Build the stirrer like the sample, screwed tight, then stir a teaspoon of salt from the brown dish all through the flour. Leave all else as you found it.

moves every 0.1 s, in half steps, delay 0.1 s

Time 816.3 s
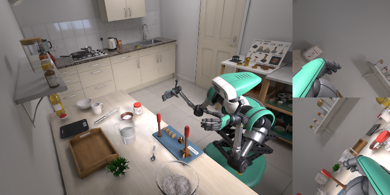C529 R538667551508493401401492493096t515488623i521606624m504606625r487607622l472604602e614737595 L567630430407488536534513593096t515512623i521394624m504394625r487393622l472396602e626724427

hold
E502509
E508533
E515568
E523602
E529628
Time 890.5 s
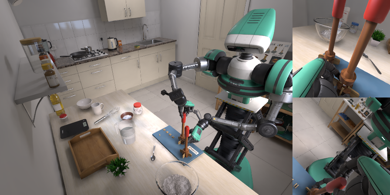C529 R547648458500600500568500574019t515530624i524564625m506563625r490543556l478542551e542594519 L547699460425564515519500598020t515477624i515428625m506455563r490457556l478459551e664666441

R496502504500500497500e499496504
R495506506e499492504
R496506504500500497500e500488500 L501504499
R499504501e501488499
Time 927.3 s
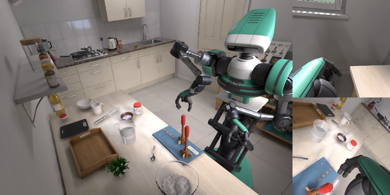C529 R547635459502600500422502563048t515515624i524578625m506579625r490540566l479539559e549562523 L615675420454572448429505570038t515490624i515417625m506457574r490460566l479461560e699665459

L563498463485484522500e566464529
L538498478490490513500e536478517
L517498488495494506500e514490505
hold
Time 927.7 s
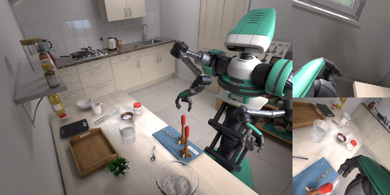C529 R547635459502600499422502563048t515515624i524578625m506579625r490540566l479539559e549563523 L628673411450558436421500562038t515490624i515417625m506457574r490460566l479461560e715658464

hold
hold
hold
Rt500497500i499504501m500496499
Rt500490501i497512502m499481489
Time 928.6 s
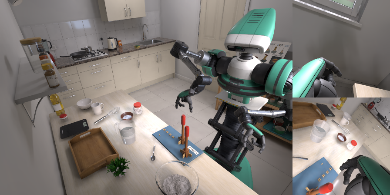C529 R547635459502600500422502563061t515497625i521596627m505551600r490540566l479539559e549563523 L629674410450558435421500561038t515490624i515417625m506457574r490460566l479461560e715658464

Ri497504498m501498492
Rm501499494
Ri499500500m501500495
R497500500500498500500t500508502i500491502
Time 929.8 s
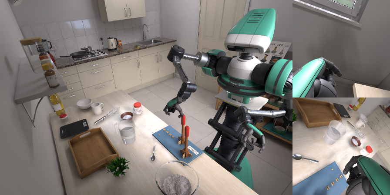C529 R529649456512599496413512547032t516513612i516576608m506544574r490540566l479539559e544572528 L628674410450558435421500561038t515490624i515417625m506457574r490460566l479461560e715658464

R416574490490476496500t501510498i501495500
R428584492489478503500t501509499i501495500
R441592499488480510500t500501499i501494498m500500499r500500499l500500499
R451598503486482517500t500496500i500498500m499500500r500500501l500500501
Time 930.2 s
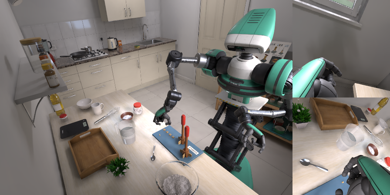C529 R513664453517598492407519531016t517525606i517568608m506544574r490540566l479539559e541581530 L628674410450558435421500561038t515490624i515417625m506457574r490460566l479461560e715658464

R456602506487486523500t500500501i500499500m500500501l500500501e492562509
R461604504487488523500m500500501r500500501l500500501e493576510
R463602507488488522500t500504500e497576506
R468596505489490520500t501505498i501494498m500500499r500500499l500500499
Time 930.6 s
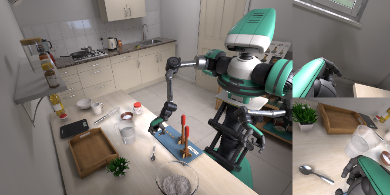C529 R504684454506599485402509519014t517525607i518566607m506543574r490540566l479539560e539593531 L629674410450558435421500561038t515490624i515417625m506457574r490460566l479461560e715658464

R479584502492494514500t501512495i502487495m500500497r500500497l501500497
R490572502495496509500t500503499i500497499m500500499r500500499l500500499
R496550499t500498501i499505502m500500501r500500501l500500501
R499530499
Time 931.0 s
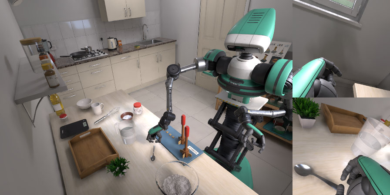C529 R499701454498598480401501513001t518534604i519557604m506543572r490540564l479539558e540605530 L628674410450558435421500561038t515490624i515417625m506457574r490460566l479461560e715658464

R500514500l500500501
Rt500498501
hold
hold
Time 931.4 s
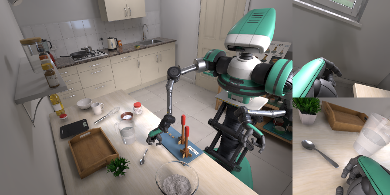C529 R499705454498598480401500513010t518529606i518565607m506543574r490540566l478539560e541608529 L628674410450558435421500561038t515490624i515417625m506457574r490460566l479461560e715658464

hold
R499500499
R490500496
R480500492500502500500
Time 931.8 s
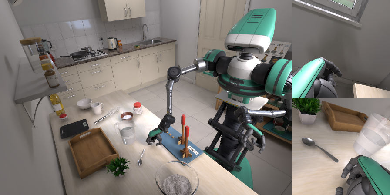C529 R498706454497598479401500513011t518528607i518565608m506543574r490540566l478539560e541608529 L628674410450558435421500561038t515490624i515417625m506457574r490460566l479461560e715658464

R460498484500504500500
R444498478500506500500
R436498475500508500500
R438500475500508500500
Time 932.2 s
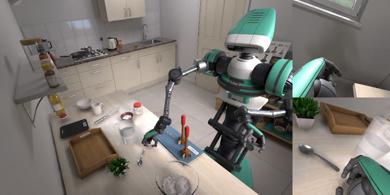C529 R490705450497598480401501516011t518528607i518565608m506543574r490540566l478539560e542610524 L629674410450558435421500561038t515490624i515417625m506457574r490460566l479461560e715658464

R450500480
R466498487500504503500
R483498495
hold
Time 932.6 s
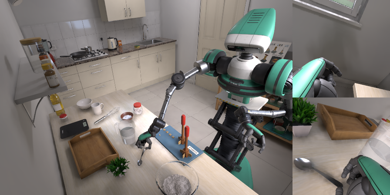C529 R481706447496598480402500520011t518528607i518565608m506543574r490540566l478539560e546616516 L628674410450558435421500561038t515490624i515417625m506457574r490460566l479461560e715658464

hold
hold
R500508500
R500518500
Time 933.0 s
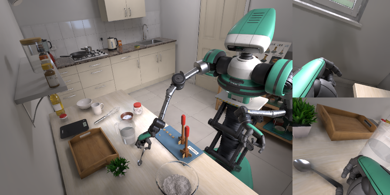C529 R480706447496598480402500520011t518528607i518565608m506543574r490540566l478539560e547616515 L628674410450558435421500561038t515490624i515417625m506457574r490460566l479461560e715658464

R500530500
R500532500
R500526500
R500518503
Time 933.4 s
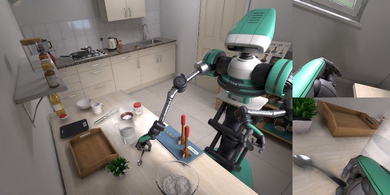C529 R480711446496598479402500520011t518528606i518565607m506543574r490540566l478539560e549620513 L629673410450558435421500561038t515490624i515417625m506457574r490460566l479461560e715658464

R500518503
hold
Rt499499502i500501501
hold
Ri499502502
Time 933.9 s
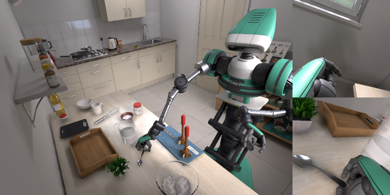C529 R480711446496598479402500520010t518529605i518565607m506543574r490540566l478539560e550621512 L629673410450557435421500561038t515490624i515417625m506457574r490460566l479461560e715658464

R501514501
R501508501t498498503
R501506501t499504502i500496501
Rt500504501
R501506501i501495500
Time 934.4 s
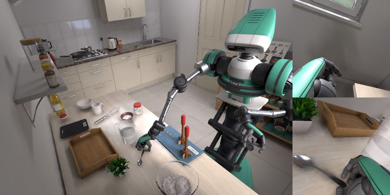C529 R480710446496598479402500520009t518530606i518564608m506543574r490540566l478539560e549621512 L629674410450558435421500561038t515490624i515417625m506457574r490460566l479461560e715658464

Rt500503500i501495500
Ri501495500
Rt499502500i500495500
Rt499502500i500495500
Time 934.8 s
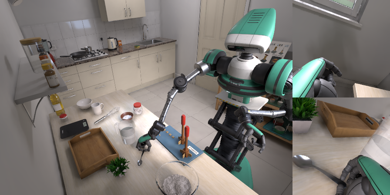C529 R480711446496598479402500520002t518534606i519558608m506543574r490540566l478539560e549621513 L629673410450558435421500561038t515490624i515417625m506457574r490460566l479461560e715658464

R501506501t500501499i500498499
Rt500502498i500497498m500500498r500500498l501501498
Rm500500497r500500497
Rt500502499l501500497
Rm500500497r500501498l500500498
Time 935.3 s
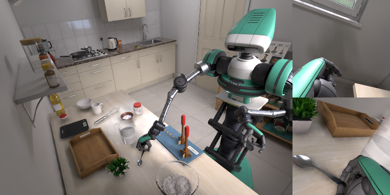C529 R480711446496598479402500520001t518534605i519557607m506543572r490540564l479540558e549621513 L629673410450558435421500561038t515490624i515417625m506457574r490460566l479461560e715658464

hold
hold
R501502501
R501498501
R500490500
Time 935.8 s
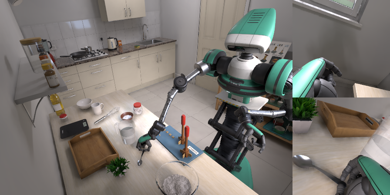C529 R480711446496598480402500520001t518534605i518557607m506544570r490541563l479540557e549620513 L629673410450558435421500561038t515490624i515417625m506457574r490460566l479461560e715658464

R500480500
R501464501i501497499r500500499l500500499e479466516
R506454505501500499500t500502499i501497498m500500498r500500497l500501498
R512444519506498500500t500505498i501494498m500500497
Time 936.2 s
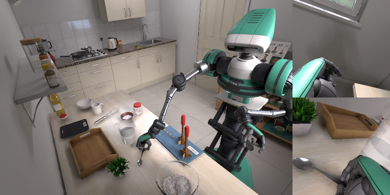C529 R481707447496598480402500520001t518534606i519557607m506543570r490541563l479540556e547617515 L628674410450558435421500561038t515490624i515417625m506457574r490460566l479461560e715658464

R521442533511496500500i501493497m500500497r500500497l501501498
R533442553517492499500t500506497m500500497r500500497l500501498
R542446567521490498500t500507497i501493496m500500497l500501498e475438570
R548448578524490498500t500508496i501492496m500501498r499501498l500501498e481438573
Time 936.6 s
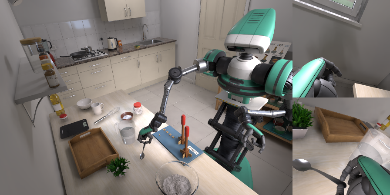C529 R484696453496599486402498517001t518534606i519556608m507544566r490541559l479541554e541606525 L628673410450558435421500561038t515490624i515417625m506457574r490460566l479461560e715658464

R551452583525490499500i502492495
R551452586527490498500t501509495i502491495e494462582
R551452586527490498500t501510495r500501500e498472581
R551452586528490496500i501490494e502472574
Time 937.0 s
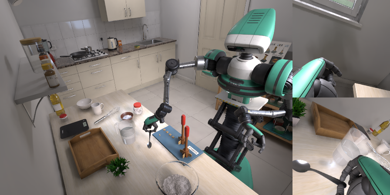C529 R493686470496600502401496510001t518534606i519556608m507544564r490542557l478542552e538596540 L628674410450558435421500561038t515490624i515417625m506457574r490460566l479461560e715658464

R554454586528488496500t501508496i501492496e506480572
R552452585528488496500e511488576
R551452586527490495500
R551452586527490495500t501509495i502491495m500500501l500499501
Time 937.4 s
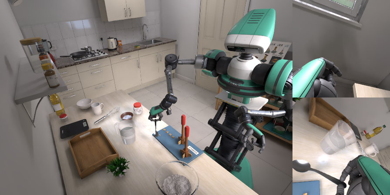C529 R503676488496598520400495502001t518534606i519556608m507544564r490542557l478542552e540592556 L628673410450558435421500561038t515490624i515417625m506457574r490460566l479461560e715658464

R549454585527490495500
R545460575525490496500t501511494i501490493
R539466564521492495500t501508496i501492495e520490546
R528474546517494497500t501506497i501494497r500500501
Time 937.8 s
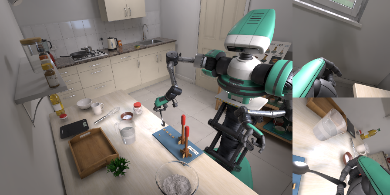C529 R513667505496593536400498495001t517534606i518556608m507544565r490542557l478541553e544590570 L629673410450558435421500561038t515490624i515417625m506457574r490460566l479461560e715659464

R516482529511498497500
R508494515t501508496i502493496
Rt501507497m500500499r500500499
Rt501505497i501495496l501501499
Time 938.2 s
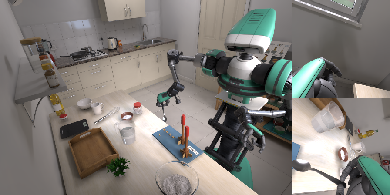C529 R517663512497590543400500492001t518534606i519556608m507544565r490542558l478541553e546589575 L629674410450558435421500561038t515490624i515417625m506457574r490460566l479461560e715658464

Rt501504498i500496497
Rl501500500
Rm500500501r500500501 B500499500
B500494501
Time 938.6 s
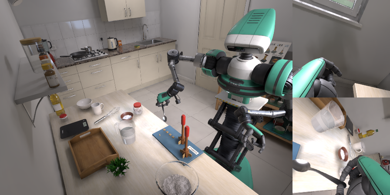C529 R517663512497590544400500492001t518534606i519556608m507544564r490542557l479542552e546589575 L629674410450558435421500561038t515490624i515417625m506457574r490460566l479461560e715658464

B501487503
B502480505
B502473506
B502466507
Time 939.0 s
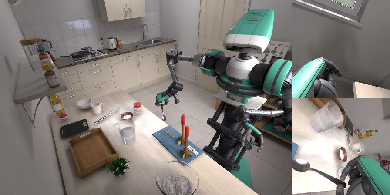C529 R515662514496590544400500492001t518534606i519556608m507544565r490542558l479541553e543589577 L627674413451558435420500560038t515490624i515417625m506457574r490460566l479461560e712658467

B503460509
B504456510
R499500501 B504451511
B504447512
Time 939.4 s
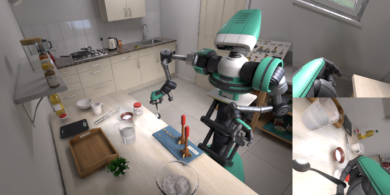C529 R504663523496590544401500489001t518534606i519556608m507544565r490542558l479541553e531589586 L619673424452558434419500558038t515490624i515417625m506457574r490460566l479461560e703658480

B504443514
B505440514
B505437514
B505436514
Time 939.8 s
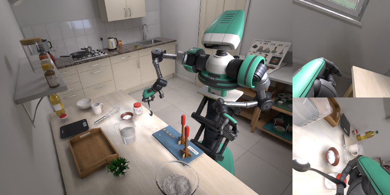C529 R488663534494590543401500486001t518534606i519556608m507544565r490542558l479541553e513589598 L606674439455558432417500555038t515490624i515417625m506457574r490460566l479461560e689658499

B505436515
B505437514
B505438514
B504440513
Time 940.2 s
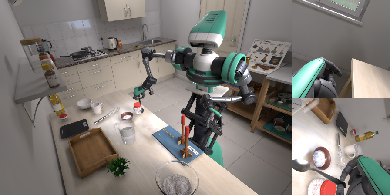C529 R470663547492590543402500482001t518534606i519556608m507544565r490542558l479541553e492589612 L592673457458558430415500552038t515490624i515417625m506457574r490460566l479461560e672658520

B504443513
B504446512
B504450512
B504455510
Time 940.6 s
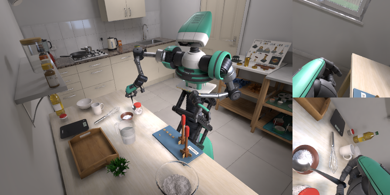C529 R453663558491590543402500478001t518534606i519556608m507544565r490542558l479541553e473589624 L578673472460558429413500549038t515490624i515417625m506457574r490460566l479461560e656658538

B503461509
B503467507
B502474506
B501480505
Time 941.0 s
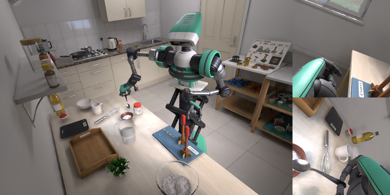C529 R440663565490590542403501476001t518534606i519556608m507544565r490542558l479541553e459589631 L567673483462558428411500546038t515490624i515417625m506457574r490460566l479461560e644658550

B500487503
hold
hold
hold
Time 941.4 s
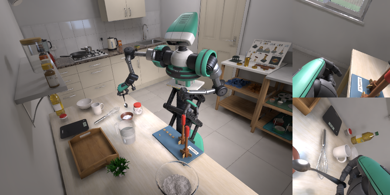C529 R436663568490590542403501475001t518534606i519556608m507544565r490542558l479541553e454589634 L564673487463558427411500546038t515490624i515417625m506457574r490460566l479461560e639658554

hold
hold
hold
hold
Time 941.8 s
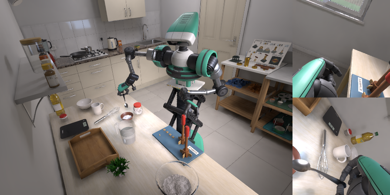C529 R436663567489590543403500475001t518534606i519556608m507544565r490542558l479541553e454589634 L564674486463558427411500546038t515490624i515417625m506457574r490460566l479461560e640658554

hold
hold
R499512498
R498528497e497518492
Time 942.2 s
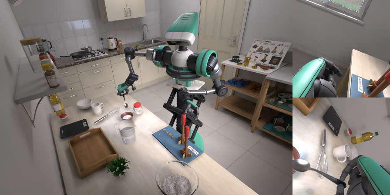C529 R436663567489590543403500475001t518534606i519556608m507544565r490542558l479541553e454589634 L564674486463558427411500546038t515490624i515417625m506457574r490460566l479461560e640658554

R498546497
R496554495
R498546497
R500530497
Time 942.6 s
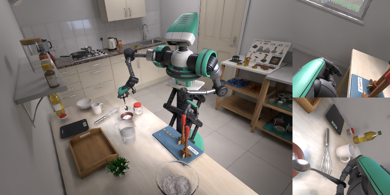C529 R436671566490590542403501475001t518534606i519556608m507544565r490542558l479541553e453592631 L564674486463558427411500546038t515490624i515417625m506457574r490460566l479461560e640659554

R502512499i500497498m500500501r500499501l500500501
hold
R500500503
hold
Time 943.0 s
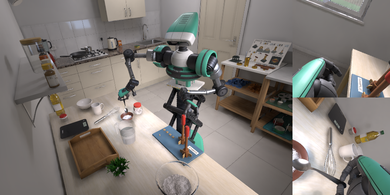C529 R436675566489590542403501475001t518534606i519556608m507544566r490542559l479541553e453593629 L564673486463558427411500546038t515490624i515417625m506457574r490460566l479461560e640659554

hold
R500500500501498502500e501508504
R500498500e503524510
Re505536516
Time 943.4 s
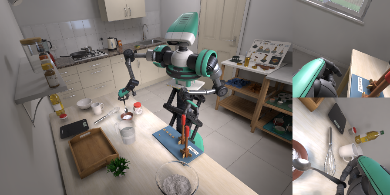C529 R436675566489590542403500474001t518534606i519556608m507544566r490541559l478541554e453594630 L564674486463558427411500546038t515490624i515417625m506457574r490460566l479461560e640658554

R498500501e506542518
R497498502e507540517
Re508536514
R498498501501500502500e507534510
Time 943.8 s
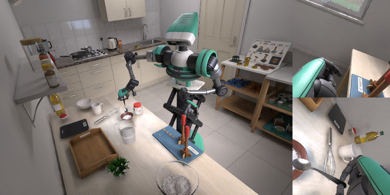C529 R436675566489590542403500474001t518534606i519556608m507544566r490541559l478541554e454602633 L564674486463558427411500546038t515490624i515417625m506457574r490460566l479461560e640658554

Re508536511
Re510538510
R500498500e510534510
Re510534507
